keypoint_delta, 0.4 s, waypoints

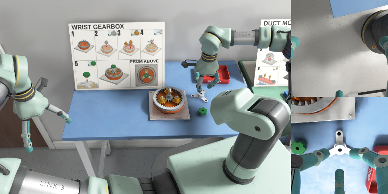R 238 732 751, 0 100 0, 54 0 84, 41, tips 0 -29 147, 24 14 147, -24 14 147. L -342 626 460, 0 100 0, 95 0 31, 142, tips 0 82 147, 71 -41 147, -71 -41 147. Camera 803, -1 73 68, 100 1 0

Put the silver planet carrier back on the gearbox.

R502541500501501496500500507t500500500i501500500m500500500 L500500500
